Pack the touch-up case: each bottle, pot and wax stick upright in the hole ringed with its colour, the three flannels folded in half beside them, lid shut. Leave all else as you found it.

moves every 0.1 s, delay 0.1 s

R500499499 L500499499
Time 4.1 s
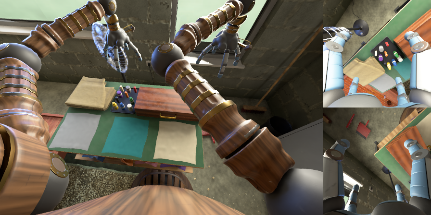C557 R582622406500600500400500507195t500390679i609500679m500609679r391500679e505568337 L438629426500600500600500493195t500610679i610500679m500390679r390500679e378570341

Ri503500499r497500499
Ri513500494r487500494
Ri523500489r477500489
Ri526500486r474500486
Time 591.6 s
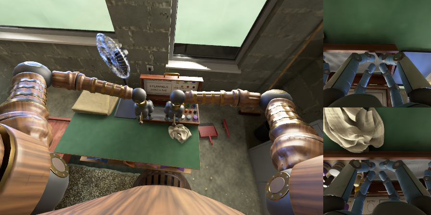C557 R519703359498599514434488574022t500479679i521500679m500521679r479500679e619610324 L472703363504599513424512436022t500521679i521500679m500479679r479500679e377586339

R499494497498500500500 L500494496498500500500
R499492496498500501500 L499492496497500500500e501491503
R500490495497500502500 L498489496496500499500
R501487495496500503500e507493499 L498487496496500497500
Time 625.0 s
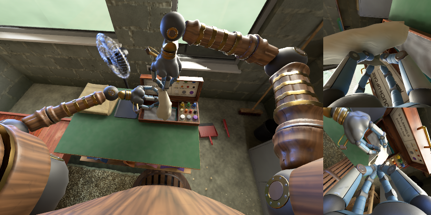C557 R503622361491600501599509511000t500490679i508501679m499510680r487500679e609574341 L494665371590541517485564425033t500526679i527500679m500473679r473500679e352616294

hold
hold
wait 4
L499499499
hold
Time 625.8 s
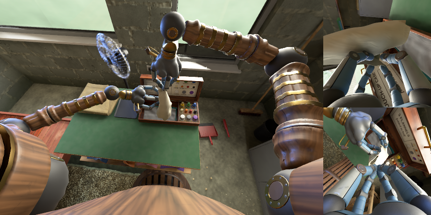C557 R503622361491600501599509511000t500490679i508501679m499510680r487500679e609574341 L495665371590541517485564425033t500526679i527500679m500474679r474500679e352617295

hold
hold
hold
hold
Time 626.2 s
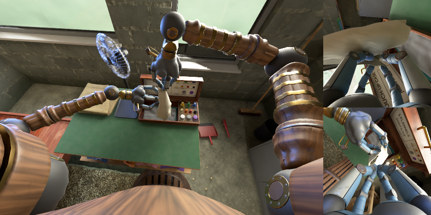C557 R503622361491600501599509511000t500490679i508501679m499510680r487500679e609574341 L495665371590541517485564425033t500526679i527500679m500474679r474500679e352616295

hold
L501500499t500495500i495500500m500506500r505500500
L502500499
L502499499t500495500i495500500m500506500r505500500
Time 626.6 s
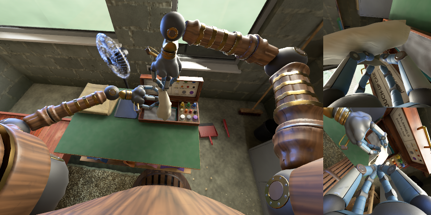C557 R503622361491600501599509511000t500490679i508501679m499510680r487500679e609574341 L495665371590541517485564425028t500524679i525500679m500476679r476500679e352617295

Lt500495500i495500500m500506500r505500500
Lt500495500i495500500m500506500r505500500
Lt500495500i495500500m500506500r505500500
Lt500495500i494500500m500507499r506500500
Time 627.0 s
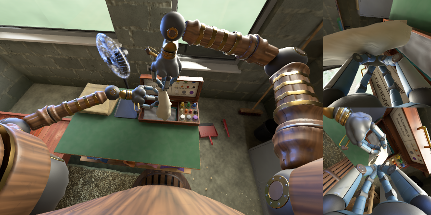C557 R503622361491600501599509511000t500490679i508501679m499510680r487500679e609574341 L496664371590541517485564425015t500517679i519500679m500483680r481500679e352616295

Lt500495500i494500500m500507499r506500500
L500500499t500495500i494500500m500506500r506500500
Lt500494499i493500499m500506499r507500499
Lt500493499i492500498m501508500r508501498
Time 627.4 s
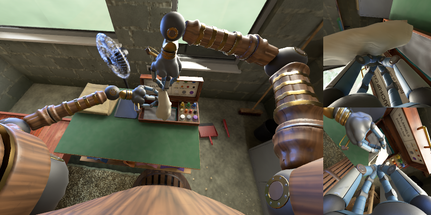C557 R503622361491600501599509511001t500490679i508501679m499510680r487500679e609574341 L496665371590541517485564425006t500513680i515501681m499488680r485499681e352616295

Lt500492499i491499499m501510500r504501498
Lt500496498i496499497m501510498
Lt500488493i482499490m501519491r518502491
Lt500479487i468499479m501533481r532503481
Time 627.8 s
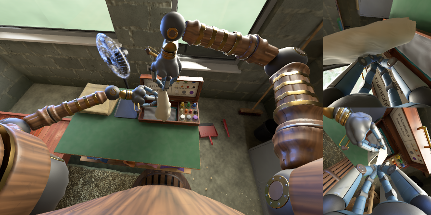C557 R503622361491600501599509511001t500490679i508501679m499510680r487500679e609574341 L496665371590541517485564425001t500511681i515502682m499490683r485498681e352616295

Lt500471481i457498469m500544470r543502470
hold
hold
hold
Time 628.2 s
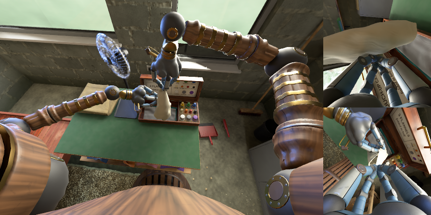C557 R503622361491600501599509511001t500490679i508501679m499510680r487500679e609574341 L496664371590541517485564425000t500512681i513503682m499493682r486498682e352616295

Lm501542470
hold
hold
hold
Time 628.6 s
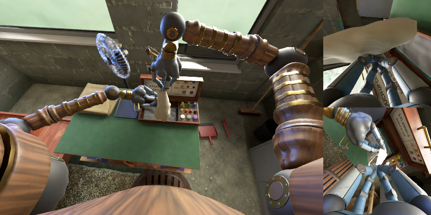C557 R503622361491600501599509511001t500490679i508501679m499510680r487500679e609574341 L496664371590541517485564425000t500512681i513503682m499493682r486498682e352616295

hold
hold
hold
hold
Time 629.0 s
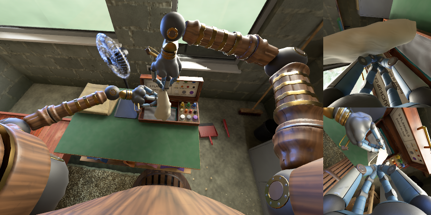C557 R503622361491600501599509511001t500490679i508501679m499510680r487500679e609574341 L496665371590541517485564425000t500512681i513503682m499493682r486498682e352616295

hold
hold
hold
hold
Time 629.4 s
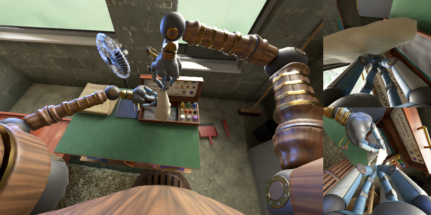C557 R503622361491600501599509511001t500490679i508501679m499510680r487500679e609574341 L496665371590541517485564425000t500512681i513503682m499493682r486498682e352616295

hold
hold
hold
hold
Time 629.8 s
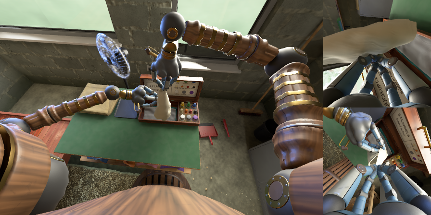C557 R503622361491600501599509511001t500490679i508501679m499510680r487500679e609574341 L496665371590541517485564425000t500512681i513503682m499493682r486498682e352616295

hold
hold
hold
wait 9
R502500496500497501500 L496495497500501502500
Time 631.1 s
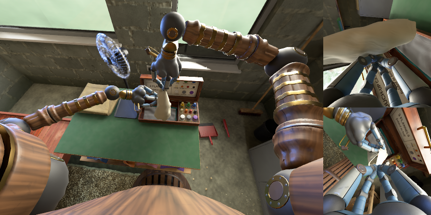C557 R503622361491600501599509511001t500490679i508501679m499510680r487500679e609574341 L496665371590541517485564425000t500512681i513503682m499493682r486498682e352616295

R505501494501494502500 L493490495500502504500
R507501493502493502500 L492488494500502505500
R508502492501492502500 L492487493499502505500
R508503491501491503500 L491486493499502506500e492469511
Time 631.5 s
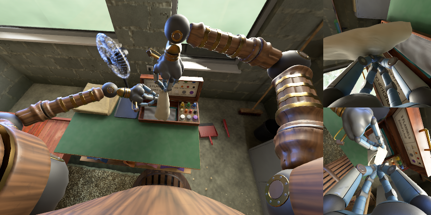C557 R505623359489599502597511520001t500490679i508501679m499510680r487500679e612576339 L492661370587547515479563425000t500512681i513504682m499493682r486498682e350609297

R507503490502491503500 L491485492499503506500e493467512
R508503490502490503500 L492485492499503506500
R508503490501489503500 L493484491499503507500
R508503489501489503500e516509489 L495484490499503507500
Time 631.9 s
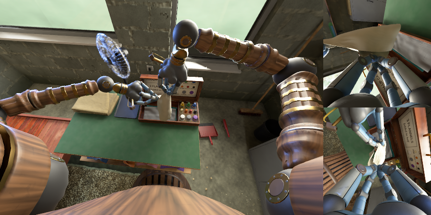C557 R509625355484599502593515535001t500490679i508501679m499511680r487500679e618580335 L488655366583555511471559425000t500512681i513503682m499493682r486498682e346595301

R508504488502489504500e515508488 L498485490499503507500
R507504488503488504500 L499485489500503508500
R507504487503488503500 L500484489500503508500
R507504487504489503500 L500484488500504508500
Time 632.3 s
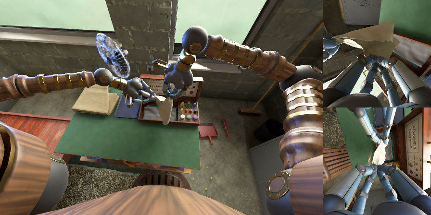C557 R512626350478597502584518551001t500490679i508501679m500511680r487501679e625583330 L487648362576565507460554426000t500511681i513503682m499493682r486498682e345579307

R506504487504489504500 L499485488500504508500
R506505486504488504500 L499485488500503508500e508464513
R506505486504488503500 L500485487499502508500
R506504486504488503500 L500485487499503508500
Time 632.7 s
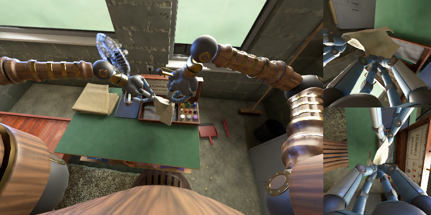C557 R514629345472596504572518567001t500490679i508501679m500511680r488501679e631589324 L486642357568574503451549428000t500511681i513503682m499493682r486498682e347563312

R506504486504488504500 L499486488500503508500
R505505486504489504500 L500487488500503508500
R505505486504489503500 L500487488500503507500
R504505486504489503500e512507485 L499487488500503507500
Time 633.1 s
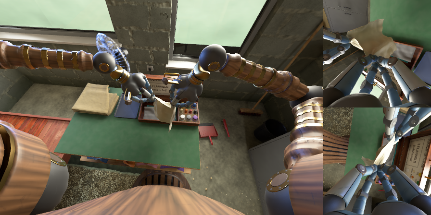C557 R517631339466594505558517579001t500490679i508501679m500511680r488501679e637595316 L486636352558581501442542430000t500511681i513503682m499493682r486498682e351549316

R503504487504489503500e511507485 L499488488499502507500e513474507
R503503487503490503500 L500489488499502507500
R503504487503491503500 L499490489500502507500
R502505488503491502500 L499491490500502506500
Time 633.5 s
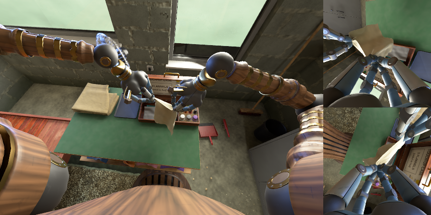C557 R518632334461592504544515589001t500490679i508501679m500511680r488501679e642598309 L486631347549587498436535432000t500511681i513503682m499493682r486498682e356537319

R502504489503491502500 L499492490500503505500
R501503489502492502500 L499492490500502505500
R501502491502494502500 L499493491500502504500e506497505
R500501494 L499496495500501502500e503504504
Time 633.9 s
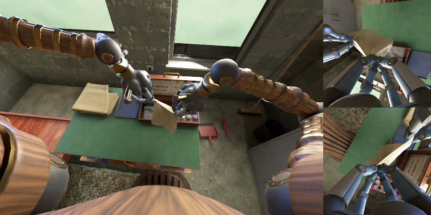C557 R519634329457590503532512594001t500490679i508501679m500511680r488501679e645603303 L485628343541591497431529434000t500511681i513503682m499493682r486498682e361529320

R499500497500499500500 Le501504502
R498500499
L498499499500500500500
hold
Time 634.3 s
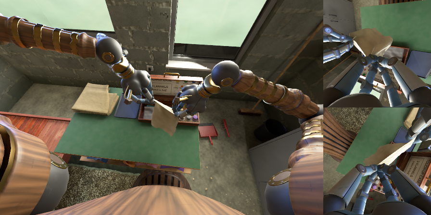C557 R520635329456590503530512595001t500490679i508501679m500511680r488501679e646604302 L485627342540592497430528434000t500511681i513503682m499493682r486498682e361530321

hold
L499500499
hold
R498500499
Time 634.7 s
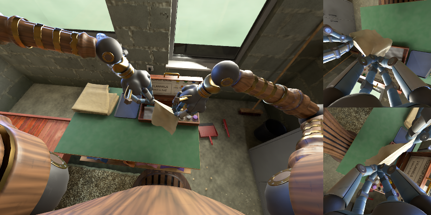C557 R519635329456590503530512595001t500490679i508501679m500511680r488501679e645604302 L485627342540592497430528434000t500511681i513503682m499493682r486498682e361530321

hold
hold
hold
R500500499501500500500i466499474m500463472r534499474 L498499499
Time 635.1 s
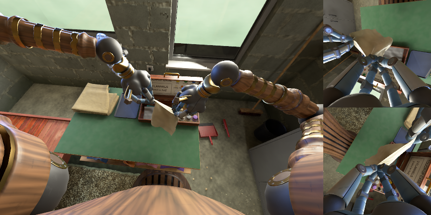C557 R519635329456590503530512595001t500490679i508501679m500511680r488501679e645604302 L485627342540592497430528434000t500511681i513503682m499493682r486498682e361530321

Rt500518488i475499482m500472480r526499482 L497499499
Rt500502496i496500494m500493493r507499494
Rt500487501i514500500m500512499r491499499
Rt500486501i515500500m499513499r489499500
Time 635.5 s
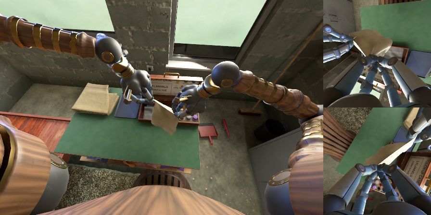C557 R520635329456590503530511595004t500488679i510500678m501512679r486500679e646604301 L485627343540592497430528434000t500511681i513503682m499493682r486498682e361530321

Rt500487500i512500501m500513500r489499500
Rt500496500i506500501m500506501r494500501
Ri503500501 L499500498
Rt500499500i503500500m500502500r498500500
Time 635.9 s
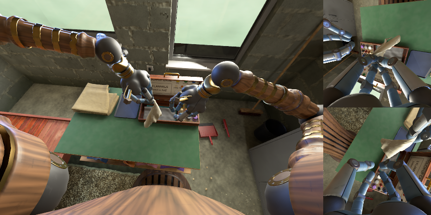C557 R520635329456590503530511595029t500475679i523500678m500524679r476500678e646604301 L485627343540592497430528434000t500511681i513503682m499493682r486498682e361530321

R500499499500499500500i503500500m500502500r498500500
R506500499502496502500i502500500 L500499499500500501500
R513501499504494504500t500499500i502500500 L502499499500500502500
R517501498505493505500t500499500m500501500 L504498498500500502500e508502508
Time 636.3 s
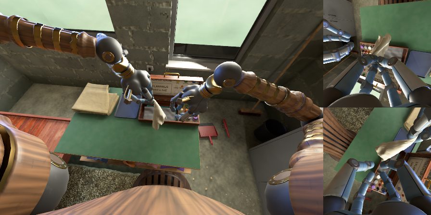C557 R522635329454589503526510596031t500474679i525500679m500525679r474500679e647605299 L485627342539592497430528434000t500511681i513503682m499493682r486498682e362529321

R518501498506491506500 L504498498500500503500e506505509
R516502500506490506500 L503498498501500503500e506506509
R514503501506491506500t500499500m500501500r499500500 L504498498501500503500e508505510
R512503500506491506500 L504498498500500503500
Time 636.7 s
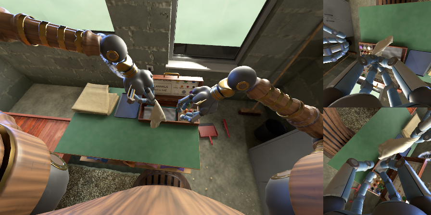C557 R529636329446584504512503599033t500474679i526500678m500526679r474500679e653610282 L487626342535594498429525434000t500511681i513503682m499493682r486498682e364530324

R510504500507490506500 L505497498500500504500
R509505501508490506500 L505497498500500504500e513496511
R509505502508490507500 L505498498501501504500e512504512
R509505502508490507500 L504498498501500504500e512505512
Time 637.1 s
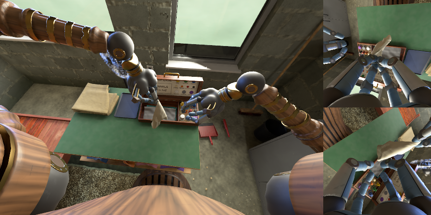C557 R534637330437577505497492600034t500473679i526500678m500527679r473500679e655617268 L489625342530595498428521434000t500511681i513503682m499493682r486498682e369529329

R508506502509490507500i501500500m500501500r499500500 L505497498500500504500e513504513
R508507502509490507500 L506497498500500504500e515499512
R508508503509490507500 L506498497500500504500e517495511
R507508503508489507500 L505497498501500505500e516497511
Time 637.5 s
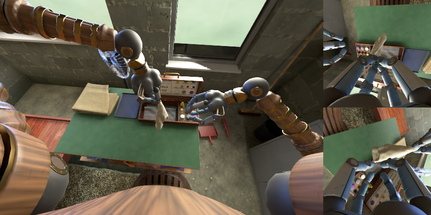C557 R538640331427569504483477596035t500473679i527500678m500527679r473500679e653625255 L492625341523597498426516434000t500511681i513503682m499493682r486498682e374530334

R506509503508489507500t500499500i501500500 L505497498501500505500e515502512
R506510504509490507500 L505498498500500504500e515500511
R505510504509490507500 L505497498500500504500e516495509
R504510503508490506500 L505497497501500504500e516500510
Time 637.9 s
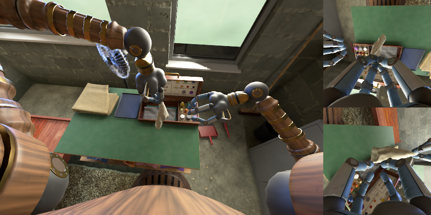C557 R541645333420560500472462588036t500472679i528500678m500528679r473500679e649632248 L495624341517599498425512434000t500511681i513503682m499493682r486498682e381529338

R504510503508491506500 L505498498501500504500e513506511
R503511504507491506500 L504498499500500503500e513507510
R502511505507491506500m500501500r499500500 L504498498500500503500e512506509
R501510504507492505500 L503498498500500503500
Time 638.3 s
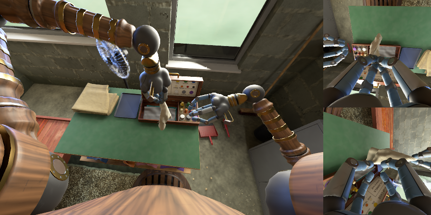C557 R543649335414551494464449578036t500472679i528500679m500528679r472500679e645637247 L497623341511599499425508434000t500511681i513503682m499493682r486498682e387530342

R501510504507492505500 L503498498500500503500
R500510504506492505500 L502498498
R499509503505494504500 L502499499501500502500
R499505501503497502500
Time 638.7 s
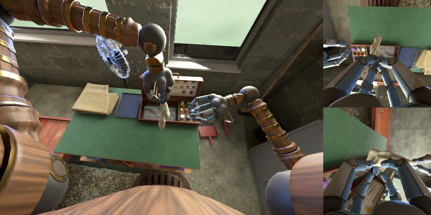C557 R543654337411545488460438568037t500472679i528500679m500529679r472500679e640642249 L498622340507600499425505434000t500511681i513503682m499493682r486498682e391530344

hold
R499499499 L498499498
hold
hold
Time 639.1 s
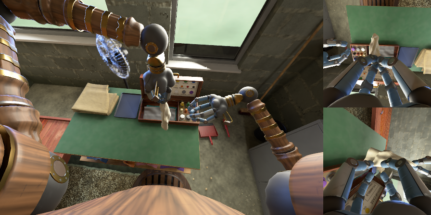C557 R543654337411544488460437566037t500472679i528500679m500529679r472500679e639643249 L499622340506600500425504435000t500511681i513503682m499493682r486498682e393529345

hold
hold
hold
hold
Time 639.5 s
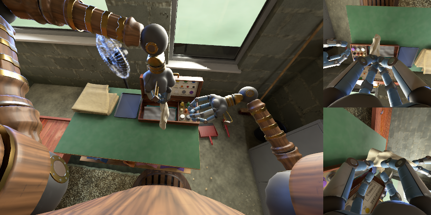C557 R543654337411544488460437566037t500472679i528500679m500529679r472500679e639643249 L499622340506600500425504435000t500511681i513503682m499493682r486498682e393529345

hold
hold
hold
hold
